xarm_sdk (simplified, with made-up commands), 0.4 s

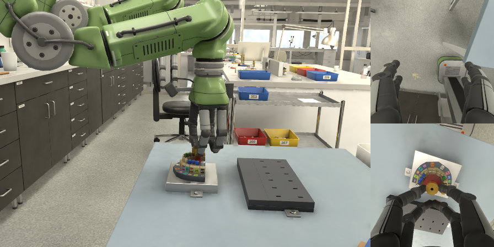R 520 -113 75, 0 -2 -100, -18 98 -2, 20, tips 18 -18 146, 18 18 146, -18 5 146, -18 -5 146. L 453 333 157, 0 0 -100, 0 -100 0, 126, tips 18 74 147, 18 -74 147, -18 -74 147, -18 74 147. Base. Camera 413 -821 298, 8 97 -24, 100 -8 2
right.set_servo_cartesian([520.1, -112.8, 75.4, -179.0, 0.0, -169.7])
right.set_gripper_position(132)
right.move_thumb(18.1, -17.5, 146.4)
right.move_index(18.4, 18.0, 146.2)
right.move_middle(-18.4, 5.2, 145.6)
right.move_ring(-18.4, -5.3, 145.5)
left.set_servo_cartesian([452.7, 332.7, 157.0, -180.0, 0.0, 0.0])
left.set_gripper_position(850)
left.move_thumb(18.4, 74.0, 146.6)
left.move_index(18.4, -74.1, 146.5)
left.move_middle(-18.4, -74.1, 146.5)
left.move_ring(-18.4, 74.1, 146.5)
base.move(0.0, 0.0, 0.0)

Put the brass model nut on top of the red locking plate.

right.set_servo_cartesian([516.2, -127.6, 74.4, -179.0, -0.1, -220.9])
right.set_gripper_position(31)
right.move_thumb(18.3, -4.2, 141.3)
right.move_index(18.4, -2.1, 138.2)
right.move_middle(-18.4, -12.4, 136.7)
right.move_ring(-18.4, 12.2, 136.7)
left.set_servo_cartesian([452.8, 332.4, 157.1, -180.0, 0.1, 0.0])
base.move(-0.1, 0.0, 0.0)
